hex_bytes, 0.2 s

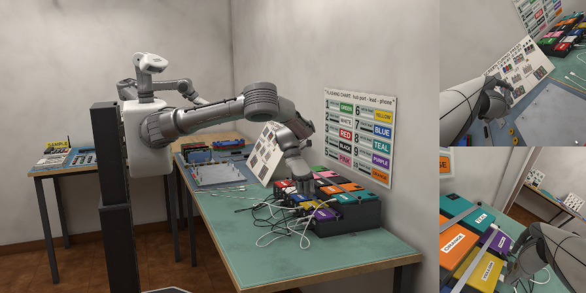R 289 514 1252, 8 99 7, 19 6 -98, 9, tips 17 33 122, 19 69 124, 7 47 79, -11 44 71. L -88 350 1951, 0 100 0, -100 0 -1, 0, tips 27 -86 102, 31 -119 131, 6 -43 70, -10 -41 63. Base. Camera 633, -1 24 97, 100 5 0

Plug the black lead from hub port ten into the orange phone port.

72B8617D47BD8707EBEA080280E7FF7FC7F3800800800800800800800800800800800800800FFF800800800800800800800800800800800800800800800
